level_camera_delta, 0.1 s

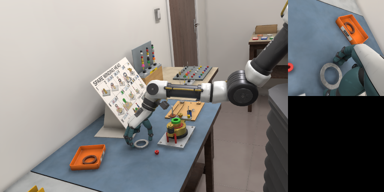R -83 544 880, 0 100 0, -93 0 -36, 65, tips 15 7 125, 23 87 125, 6 87 126, -10 40 66, -22 39 60. Base. Camera 567, -5 37 93, 99 13 0

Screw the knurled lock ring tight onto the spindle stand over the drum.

R500508500500500500493t500505499i500493500m500494499r500500500l500500500 B500500500
